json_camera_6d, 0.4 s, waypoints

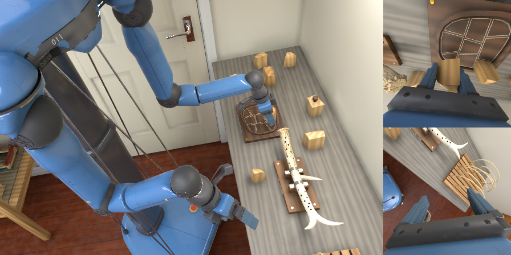R 129 252 870, 64 56 53, 64 -1 -77, 94. L 331 -46 1324, 45 57 69, -2 -76 65, 46. Base. Camera 1130, -17 -62 -77
{"right": {"position": [0.129, 0.252, 0.870], "rotation": [0.422, -0.832, 0.360, 0.641, -0.007, -0.768], "gripper": 0.094}, "left": {"position": [0.331, -0.046, 1.324], "rotation": [-0.895, 0.301, 0.330, -0.017, -0.761, 0.648], "gripper": 0.046}, "base": [0.000, 0.000, 0.000]}

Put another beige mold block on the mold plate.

{"right": {"position": [0.130, 0.252, 0.870], "rotation": [0.422, -0.832, 0.361, 0.641, -0.008, -0.768], "gripper": 0.094}, "left": {"position": [0.337, -0.034, 1.343], "rotation": [-0.894, 0.308, 0.325, -0.026, -0.760, 0.649], "gripper": 0.040}, "base": [0.000, 0.000, 0.000]}
